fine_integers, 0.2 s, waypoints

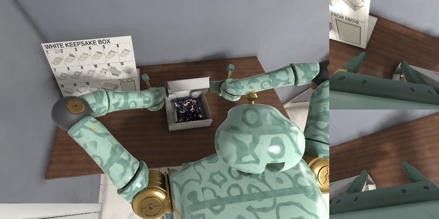R 615 -113 87, 72 -1 -70, -5 -100 -4, 96. L 613 206 87, 71 0 -70, 4 -100 4, 96. Base. Camera 108 194 764, 50 -4 -87, -13 -99 -2
61471,-11262,8684,-28792,991,-12143,9561,61293,20637,8704,28788,855,12093,9596,0,0,0

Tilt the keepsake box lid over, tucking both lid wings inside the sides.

61370,-10747,8753,-29078,871,-11460,9805,61128,20186,8674,29071,716,11413,9845,2,1,-1
